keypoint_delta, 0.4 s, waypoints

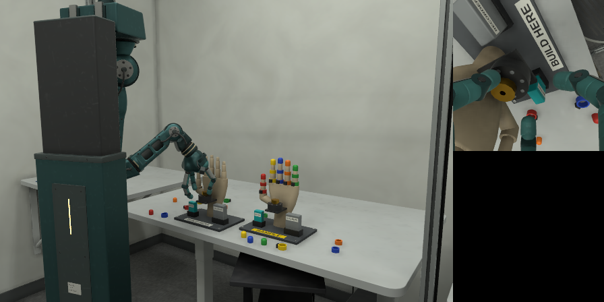R -110 336 1343, 6 97 23, -99 2 15, 63, tips 0 -42 153, 33 19 152, -33 19 153. Base. Camera 459, 0 14 99, 100 0 0

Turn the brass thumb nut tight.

R473501502495500502504500500t500505499i500500500m501500500 B500500500
